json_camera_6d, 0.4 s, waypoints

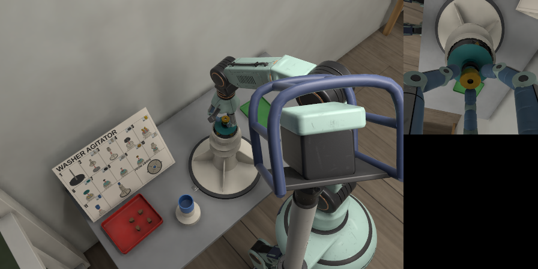R 84 -56 1333, 4 51 86, -47 -75 47, 35, tips 0 -26 146, 22 13 146, -23 13 147. Base. Camera 1463, -5 -52 -85
{"arm": {"position": [0.084, -0.056, 1.333], "rotation": [-0.880, 0.426, -0.209, -0.473, -0.747, 0.467], "gripper": 0.035, "thumb": [0.000, -0.026, 0.146], "index": [0.022, 0.013, 0.146], "middle": [-0.023, 0.013, 0.147]}, "base": [0.000, 0.000, 0.000]}

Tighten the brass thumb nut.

{"arm": {"position": [0.084, -0.056, 1.333], "rotation": [-0.203, 0.846, -0.494, -0.978, -0.152, 0.141], "gripper": 0.035, "thumb": [0.000, -0.026, 0.146], "index": [0.022, 0.013, 0.146], "middle": [-0.023, 0.013, 0.147]}, "base": [0.000, 0.000, 0.000]}
